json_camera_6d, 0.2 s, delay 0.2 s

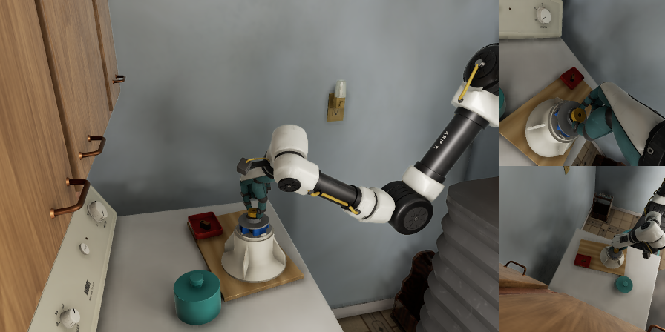R 12 108 919, 1 92 40, -57 -32 76, 14, tips 15 26 124, 15 66 125, 7 45 63, -10 43 56, -22 42 51. Base. Camera 634, 0 -91 -40
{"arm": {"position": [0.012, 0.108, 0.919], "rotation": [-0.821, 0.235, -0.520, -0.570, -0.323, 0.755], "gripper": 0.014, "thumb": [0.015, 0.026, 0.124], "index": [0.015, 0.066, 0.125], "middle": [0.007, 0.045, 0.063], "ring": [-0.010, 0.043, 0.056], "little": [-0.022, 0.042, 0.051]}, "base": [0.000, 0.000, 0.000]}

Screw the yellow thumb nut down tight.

{"arm": {"position": [0.012, 0.106, 0.918], "rotation": [-0.821, 0.234, -0.520, -0.570, -0.322, 0.756], "gripper": 0.025, "thumb": [0.015, 0.017, 0.124], "index": [0.015, 0.075, 0.126], "middle": [0.007, 0.044, 0.065], "ring": [-0.010, 0.042, 0.058], "little": [-0.021, 0.041, 0.052]}, "base": [0.000, 0.000, 0.000]}
